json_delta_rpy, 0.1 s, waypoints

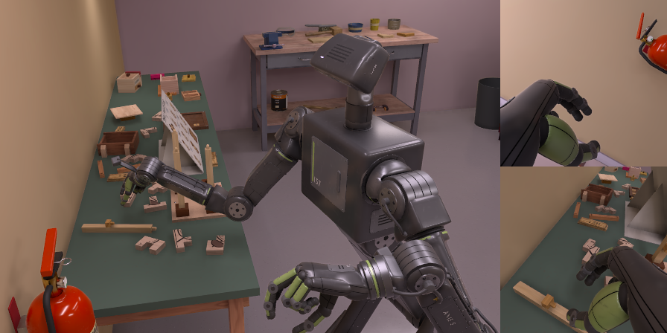R 532 -582 141, 47 -20 -86, -27 -96 7, 41, tips 15 19 124, 24 75 125, 7 75 125, -10 40 66, -21 39 60. L 412 386 389, 68 0 -73, -61 55 -57, 36, tips 15 -21 124, 24 -72 126, 6 -72 125, -10 -40 66, -21 -40 59. Base. Camera 679 906 952, -34 -83 -44, -92 39 -3

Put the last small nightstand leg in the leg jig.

{"right": {"position": {"x": 10.6, "y": -10.7, "z": -42.6}, "rotation": {"roll": 4.2, "pitch": 0.5, "yaw": -9.2}, "thumb": {"thumb_x": 0.1, "thumb_y": -0.2, "thumb_z": 0.0}, "middle": {"middle_x": 0.0, "middle_y": 0.1, "middle_z": 0.0}, "little": {"little_x": 0.2, "little_y": 0.0, "little_z": 0.1}}, "left": {"position": {"x": 0.1, "y": -0.2, "z": 0.1}, "rotation": {"roll": 0.0, "pitch": 0.3, "yaw": -0.1}, "thumb": {"thumb_x": -0.1, "thumb_y": -0.1, "thumb_z": 0.0}, "index": {"index_x": 0.0, "index_y": 0.1, "index_z": 0.0}, "ring": {"ring_x": 0.0, "ring_y": 0.0, "ring_z": -0.5}, "little": {"little_x": -0.8, "little_y": 0.0, "little_z": -0.6}}, "base": {"forward": 0.1, "left": 0.4, "turn_left": 0.0}}
